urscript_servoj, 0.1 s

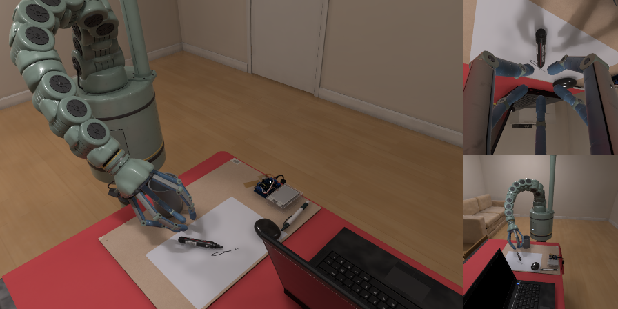R joints -41 15 37 22 -2 9 -133, 512 313 840, 15 67 -73, -44 71 55, 40, tips 0 -26 192, 25 -8 192, 15 21 191, -15 21 191, -25 -8 192. Torso joints 101. Camera 1111 468 1452, -82 -5 -57, -2 100 -4
servoj([-0.7220, 0.2564, 0.6405, 0.3809, -0.0391, 0.1605, -2.3192])
rq_move(199)
set_thumb([0.000, -0.026, 0.192])
set_index([0.025, -0.008, 0.192])
set_middle([0.015, 0.021, 0.191])
set_ring([-0.015, 0.021, 0.191])
set_little([-0.025, -0.008, 0.192])
set_torso([0.101])

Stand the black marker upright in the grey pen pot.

servoj([-0.7242, 0.2607, 0.6419, 0.3809, -0.0185, 0.1589, -2.3439])
rq_move(200)
set_middle([0.015, 0.021, 0.192])
set_ring([-0.015, 0.021, 0.192])
